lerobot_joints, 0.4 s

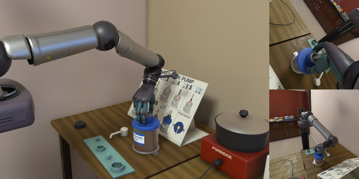R joints 4 84 33 38 138 -101 -8, 618 4 148, 0 0 -100, -90 -44 0, 70, tips 15 4 124, 24 90 126, 6 89 125, -10 40 62, -22 39 55. Torso joints 856. Base. Camera -54 -857 644, 55 77 -33, 81 -58 0
{"j1.pos": 4.4, "j2.pos": 84.1, "j3.pos": 32.8, "j4.pos": 37.6, "j5.pos": 137.9, "j6.pos": -100.8, "j7.pos": -8.3, "grip.pos": 73, "thumb_x.pos": 14.8, "thumb_y.pos": 4.2, "thumb_z.pos": 124.3, "index_x.pos": 23.9, "index_y.pos": 89.6, "index_z.pos": 125.6, "middle_x.pos": 6.2, "middle_y.pos": 89.4, "middle_z.pos": 125.5, "ring_x.pos": -9.8, "ring_y.pos": 39.6, "ring_z.pos": 61.8, "little_x.pos": -21.5, "little_y.pos": 38.8, "little_z.pos": 55.3, "t1.pos": 856.0, "forward.pos": 0.0, "left.pos": 0.0, "turn_left.pos": 0.0}

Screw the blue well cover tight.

{"j1.pos": 4.9, "j2.pos": 71.5, "j3.pos": 30.4, "j4.pos": 68.1, "j5.pos": 113.6, "j6.pos": -77.5, "j7.pos": -36.6, "grip.pos": 72, "thumb_x.pos": 14.8, "thumb_y.pos": 5.2, "thumb_z.pos": 124.3, "index_x.pos": 24.0, "index_y.pos": 88.7, "index_z.pos": 125.7, "middle_x.pos": 6.7, "middle_y.pos": 88.5, "middle_z.pos": 125.3, "ring_x.pos": -9.8, "ring_y.pos": 39.6, "ring_z.pos": 64.8, "little_x.pos": -21.5, "little_y.pos": 39.4, "little_z.pos": 59.3, "t1.pos": 856.0, "forward.pos": -0.2, "left.pos": 0.0, "turn_left.pos": 0.0}
